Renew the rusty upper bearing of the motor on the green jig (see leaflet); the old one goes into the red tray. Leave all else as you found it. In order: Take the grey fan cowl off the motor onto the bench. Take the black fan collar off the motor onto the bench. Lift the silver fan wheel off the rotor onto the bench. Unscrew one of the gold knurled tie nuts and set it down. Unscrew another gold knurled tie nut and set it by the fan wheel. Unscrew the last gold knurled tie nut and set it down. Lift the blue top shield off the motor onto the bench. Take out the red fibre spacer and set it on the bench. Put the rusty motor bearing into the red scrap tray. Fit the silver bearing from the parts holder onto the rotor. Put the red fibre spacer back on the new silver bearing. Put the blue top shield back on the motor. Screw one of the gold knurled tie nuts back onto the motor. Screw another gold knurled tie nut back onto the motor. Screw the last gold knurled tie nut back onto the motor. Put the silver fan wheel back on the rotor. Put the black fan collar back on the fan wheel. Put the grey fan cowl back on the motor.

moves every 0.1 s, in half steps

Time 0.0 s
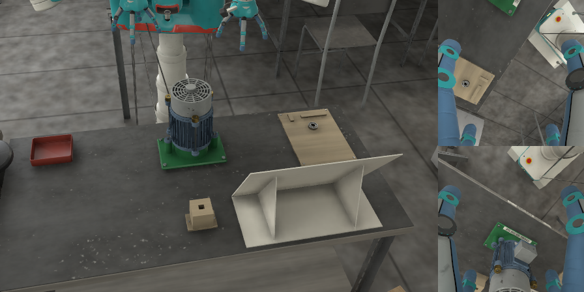C544 R442693587500600500600500498126t500427623i572500623m500572623r428500623e374665588 L526690575500600501400500502126t500573623i573500623m500427623r427500623e586664606

R500498503 L500498503
B504500506
B515500520
R500498497 L501498499 B527501539
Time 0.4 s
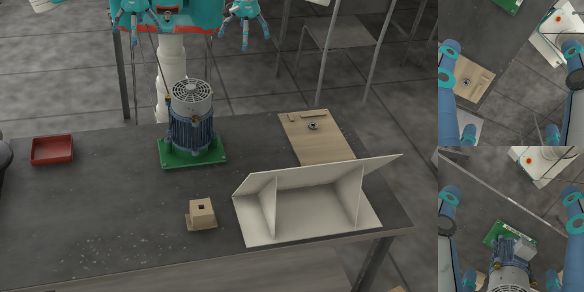C544 R444693583500600499600500501126t500427623i572500623m500572623r428500623e375665584 L529690574500600500400500498126t500573623i573500623m500427623r427500623e587664605

B536502553
R504500496 B540503558
B538504550
B529506529
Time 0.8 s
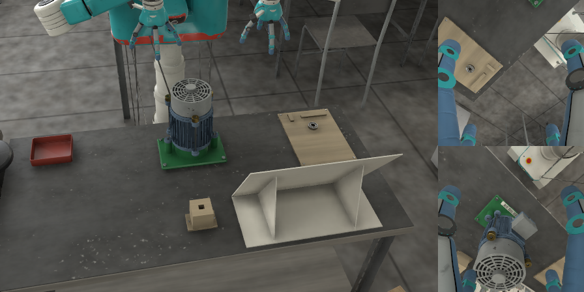C544 R461694564500600500598500520126t500427623i572500623m500572623r428500623e392665553 L546690571499600501402500479126t500573623i573500623m500427623r427500623e597664613

B516508504
R494494506
L494494509
hold
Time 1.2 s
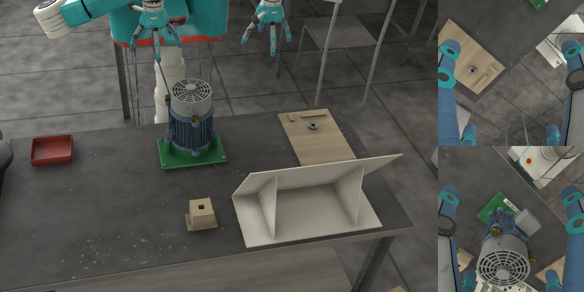C544 R460693562500600500598500519126t500427623i572500623m500572623r428500623e394665549 L545690568500600500402500480126t500573623i573500623m500427623r427500623e598664610

hold
R501500499
hold
hold
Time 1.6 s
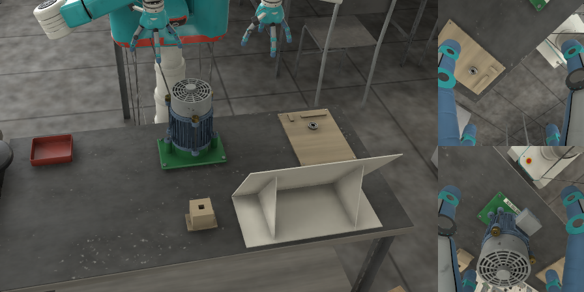C544 R460693562500600500598500518126t500427623i572500623m500572623r428500623e393665549 L545690568500600501402500481126t500573623i573500623m500427623r427500623e597664610

hold
hold
R516498487t500502500i499500500m500499500r501500500e508486500 L523500489500492500500t500498500i498500500m500502500r502500500e507484516 B500500500
R534498472t500510500i490500500m500490500r510500500e520470503 L544508479499484499500t500490500i490500500m500510500r510500500e514474528
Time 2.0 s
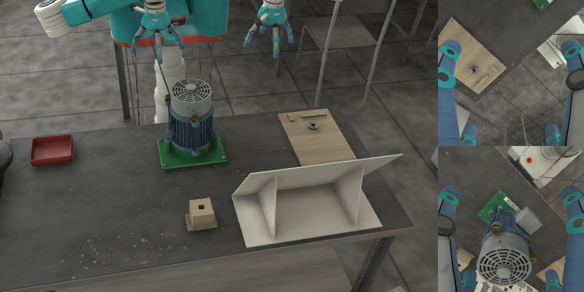C544 R462694560500600500598500518126t500429623i572500623m500572623r428500623e394664549 L548691566500600501403500477126t500571623i571500623m500429623r429500623e598663611

R555496456t500512500i488500500m500488500r512500500e531450506 L544540479499476499500t500488500i488500500m500512500r512500500e517472537
R566498445t500511500i489500500m500489500r511500500e544444510 L530570484500472500500t500489500i489500500m500511500r511500500e514492528
R569496439t500508499i490500499m500490499r510500499e558464510 L516570493500474500500t500492500i489500500m500511500r511500500e511512517
R571498438t500506500i489500500m500489500r511500500e569488510 L506554500499482501500t500494500i489500500m500511500r511500500e507520507
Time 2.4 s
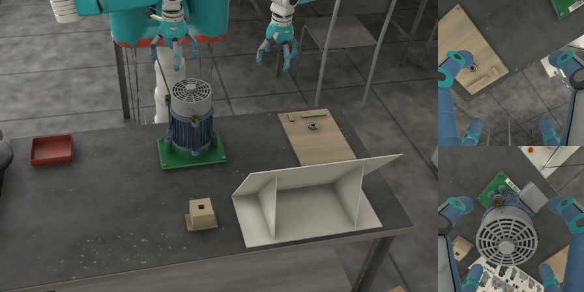C544 R476693548500600501598500518101t500442623i557500623m500557623r443500623e404654551 L554704563500600501409500459101t500558624i557500624m500443624r443500624e601661617

R568504440t500505500i489500500m500489500r511500500e572500512 L500528503t500495500i489500500m500511500r511500500e506510503
R561510447t500505500i488500500m500488500r512500500 Lt500495500i489500500m500511500r511500500
R539520466t500506500i489500500m500489500r511500500 L499496501t500494500i489500500m500511500r511500500
R520528486t500507500i489500500m500489500r511500500 Lt500493500i489500500m500511500r511500500
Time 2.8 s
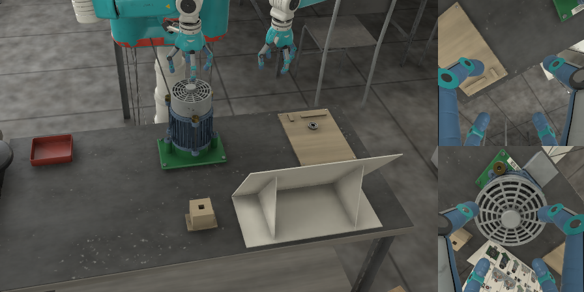C544 R488697538500600501598500518082t500449623i544500623m500544623r456500623e417655553 L554707563500600500409500458082t500551624i544500624m500456624r456500624e601662617

R504520496t500508500i488500500m500488500r512500500 Lt500492500i488500500m500512500r512500500
Rt500509500i489500500m500489500r511500500 Lt500491500i488500500m500512500r512500500
R500498503t500509500i495500500m500495500r505500500 Lt500491500i488500500m500512500r512500500
Rt500512500i496500500m500496500r504500500 Lt500489500i494500500m500506500r506500500
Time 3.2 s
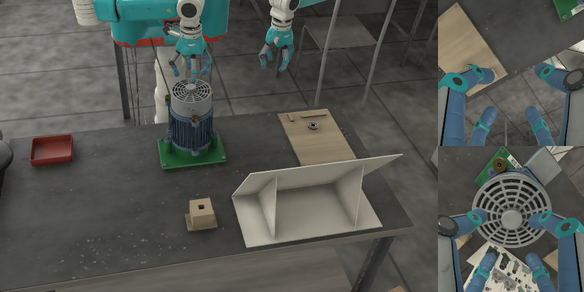C544 R488699538500600500598500518061t500459623i534500624m500534624r466500624e418657553 L554707563500600500409500458058t500541624i531500624m500469624r469500624e601662617

Rt500504499i493500498m500493498r507500498 Lt500488500i495500500m500505500r505500500
Rt500515496i476500491m500476491r524500491 Lt500495499i497500499m500503499r503500499
Rt500503500i498500500m500498500r502500500 Lt500490497i483500494m500517494r517500494
Rt500513497i487500495m500487495r513500495 Lt500496500i499500500m500501500r501500500
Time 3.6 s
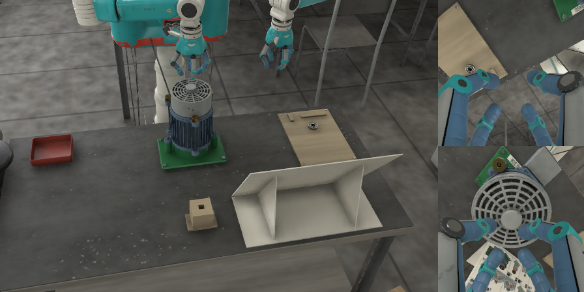C544 R488699538500600500598500518038t500470622i522500620m500522620r478500620e418657553 L554707563500600500409500458038t500530622i522500621m500478621r478500621e601662617

Rt500498502i512500504m500512504r488500504 Lt500492498i490500497m500510497r510500497
Lt500484495i483500492m500517492r517500492
Lt500500501i506500502m500494502r494500502
Li511500503m500489503r489500503
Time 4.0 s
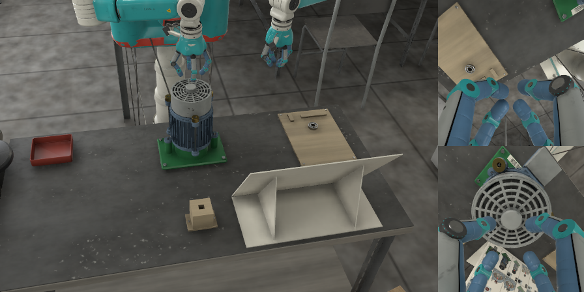C544 R488699538500600500598500518048t500469623i530500623m500530623r470500623e418657553 L554707563500600500409500458024t500521621i516500620m500484620r484500620e601662617

Rt500499500
hold
hold
hold
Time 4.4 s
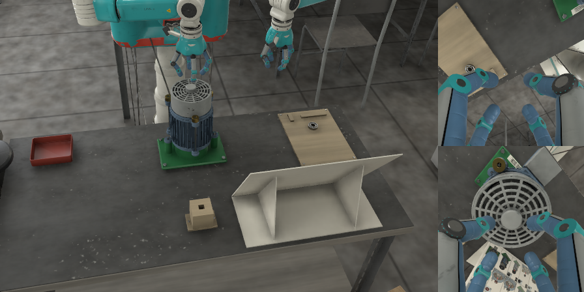C544 R488699538500600500598500518050t500469623i531500623m500531623r469500623e418657553 L554707563500600500409500458041t500527623i527500623m500473623r473500623e601662617

hold
hold
hold
hold
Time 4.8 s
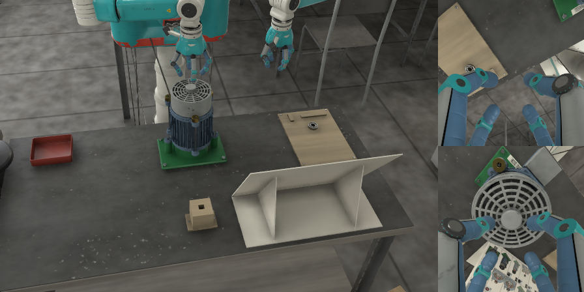C544 R488699538500600500598500518050t500469623i531500623m500531623r469500623e418657553 L554707563500600500409500458042t500527623i528500623m500472623r472500623e601662617

hold
R499496504 L500496503
R499494504
hold
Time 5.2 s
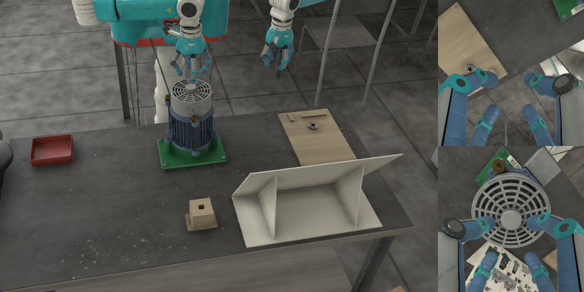C544 R488699538500600500598500518050t500469623i531500623m500531623r469500623e418657553 L554706563500600500409500458042t500527623i528500623m500472623r472500623e601662617

hold
hold
R500524503
R499548504
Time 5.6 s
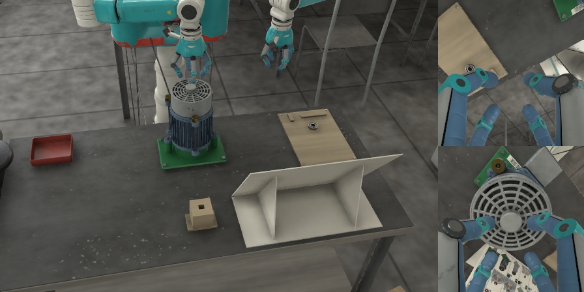C544 R488703538500600500598500518050t500469623i531500623m500531623r469500623e418658553 L554706563500600500409500458042t500527623i528500623m500472623r472500623e601662617

R499558504 L499496501
R500554503
R500540503
R500524503 L500498503
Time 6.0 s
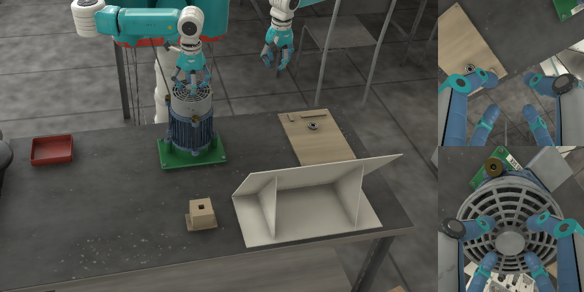C544 R488713538500600500598500518050t500469623i531500623m500531623r469500623e417665552 L554706563500600500409500458042t500527623i528500623m500472623r472500623e601662617

hold
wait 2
R499500501
R499498501t500504500i496500500m500496500r504500500
R499496501t500505500i495500500m500495500r505500500
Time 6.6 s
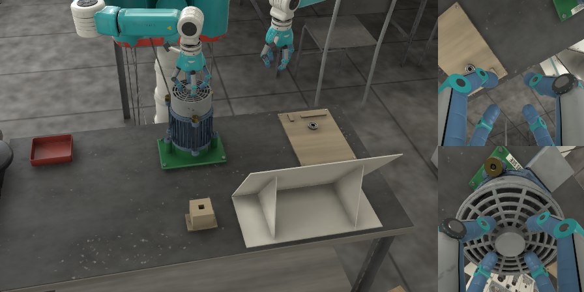C544 R488713538500600500598500518047t500470623i530500623m500530623r469500623e417665552 L554706563500600500409500458042t500527623i528500623m500472623r472500623e601662617

Rt500505500
Rt500505500i495500500m500495500r505500500
Rt500505500i495500500m500495500r505500500
Rt500505500i495500500m500495500r505500500
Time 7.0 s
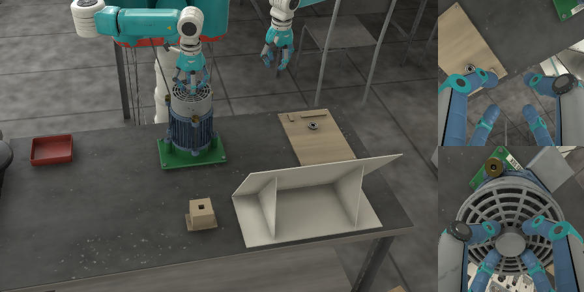C544 R488713538500600500598500518035t500477623i524500623m500525623r475500623e417665552 L554706563500600500409500458042t500527623i528500623m500472623r472500623e601662617

Rt500505500i495500500m500495500r505500500
Rt500505500i495500500m500495500r505500500
Rt500501500i495500500m500495500r505500500
Rt500499500i497500500m500500499r500500499
Rt500505498i495500498m500494498r506500498
R500498503t500509496i490500495m500489495r511500495
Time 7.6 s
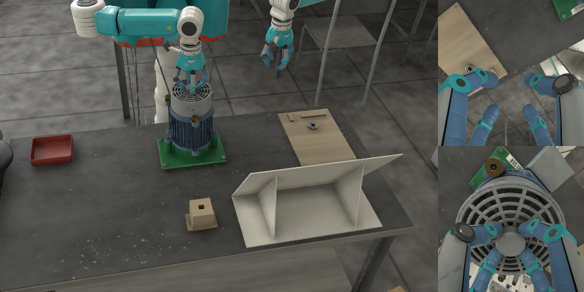C544 R488713538500600500598500518029t500479623i520500623m500521623r478500623e417665552 L554706563500600500409500458042t500527623i528500623m500472623r472500623e601662617

Rt500511495i487500493m500486494r515500494
Rt500509496i489500495m500488495r512500495
Ri490500496
Rt500508497
hold
Rt500510496i487500494m500486494r515500494
Rt500516492i479500488m500477488r523500488
Rt500520489i473500484m500472484r529500483
Rt500521488i473500483m500472482r529500482
R501494501m500472482
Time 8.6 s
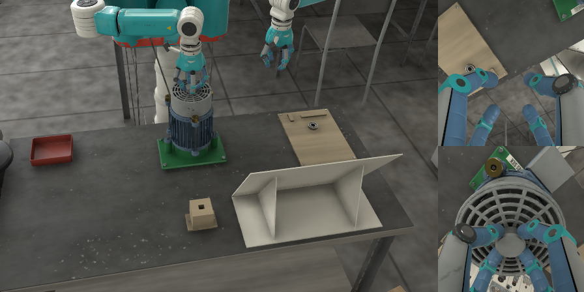C544 R488713538500600500598500518026t500481623i519500622m500520623r479500623e417665552 L554706563500600500409500458042t500527623i528500623m500472623r472500623e601662617

R501492501r529500482
R501488501t500521488i472500482m500470481r530500481
R501486501r531500481
R501484501
Rm499470481
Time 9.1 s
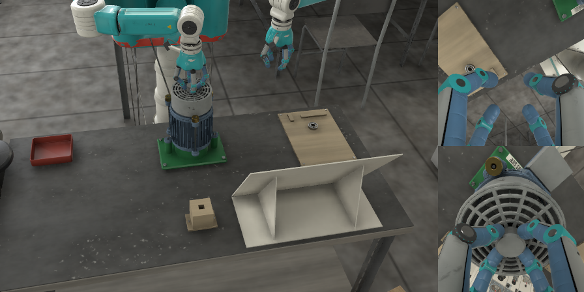C544 R488712538500600500598500518026t500481623i518500622m500520623r479500623e417665552 L554706563500600500409500458042t500527623i528500623m500472623r472500623e601662617

hold
R499494501
hold
R499492504t500519489i474500484m499472483r528500483
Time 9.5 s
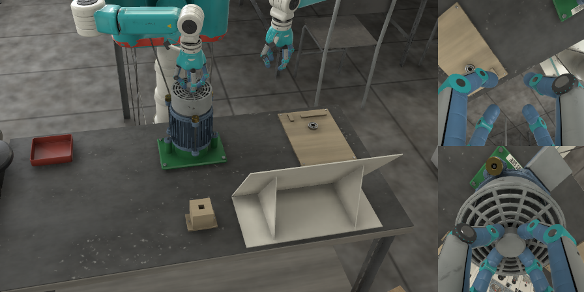C544 R488711538500600500598500518026t500481623i518500622m500520623r479500623e417664552 L554706563500600500409500458042t500527623i528500623m500472623r472500623e601662617

R499478504t500516492i478500488m499476487r525500487
R499456501t500514493i481500490m499479489r522500489
R497426497t500513494i483500492m499481491r519500490e506456506
R489412492t500512495i485500493m499483492r518500491e499448507
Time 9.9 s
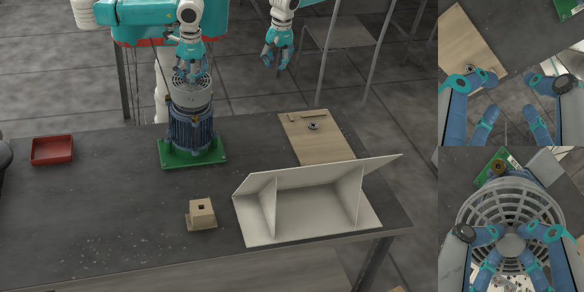C544 R487700538500600500598500518026t500481623i519500623m500520623r479500623e417659552 L554706563500600500409500458042t500527623i528500623m500472623r472500623e601662617

R465428470t500511495i486500493m499484492r517500492e476460501
R436460445i487500494m499485493r516500493
R422482428t500510495m499485493
R418494427i488500494m498485493r515500493
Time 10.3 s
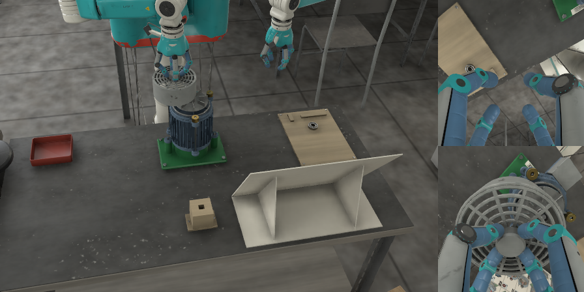C544 R474693525500600500598500518027t500481623i519500623m500520623r479500623e409654551 L554706563500600500409500458042t500527623i528500623m500472623r472500623e601662617

R421496430499500501500t500510496m498486494
R421500430t500509496m498486494 L496496501
R422514431i488500495m498486494 L473496493
R426534435m498486494r514500494 L446498483
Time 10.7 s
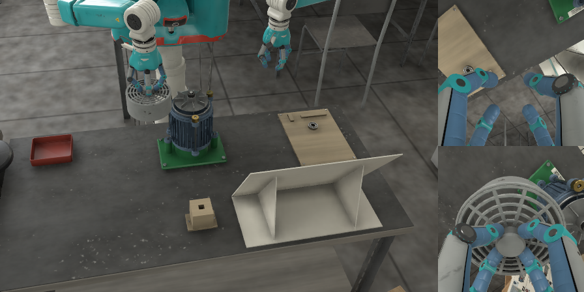C544 R457696510500600500598500518027t500480623i519500623m500520623r479500623e399657550 L550706562500600500409500458042t500527623i528500623m500472623r472500623e600663615

R440558446m498486494 L421498472
R456578462m498487494e473540496 L404498466
R474594480m498487494e482546496 L398498464
R487600493m498487494e490550496 L397496465
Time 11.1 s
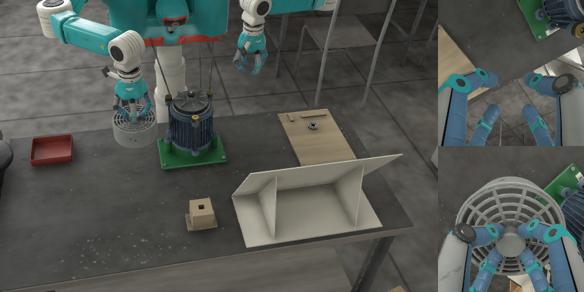C544 R449715502500600500598500518027t500480623i519500623m500521623r479500623e394665549 L530707554500600500409500458042t500527623i528500623m500472623r472500623e589664599

R497604500m498486494e497556497 L398498466
R501602501m498486494e499554501 L397496465
R499606504i489500495m498486494e504560501 L397498465
R499602501m498487494e506556506 L395496464
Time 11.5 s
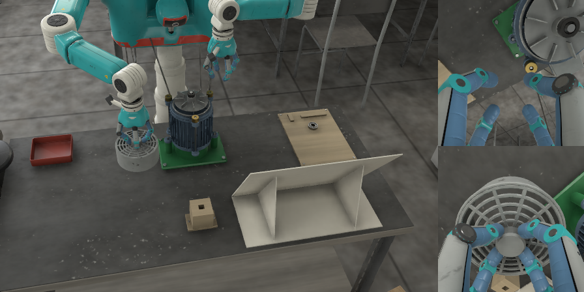C544 R449738502500600500598500518027t500480623i519500623m500521623r479500623e394677549 L508706545500600500409500458042t500527623i528500623m500472623r472500623e571664585

R500602503m498487494e513556507 L397498465
R501598504m498487494e518554507 L404498466
R500578503m498486494e514540508 L426504475
R499554501m498486494 L452512486
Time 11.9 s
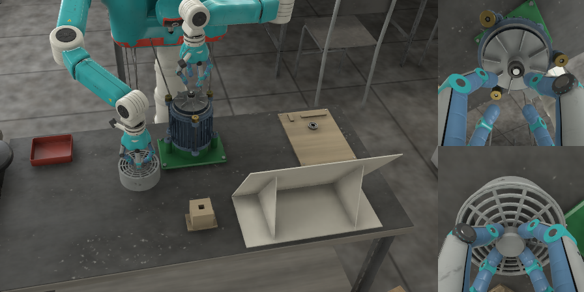C544 R449758502500600500598500518027t500480623i519500623m500521623r479500623e397688550 L489708539501600500409501458042t500527623i528500623m500472623r472500623e551664577

R500524503m498486494 L479508496
Rm498487494 L494500500
Rm498487494 L500498503500500500500
Rm498486494
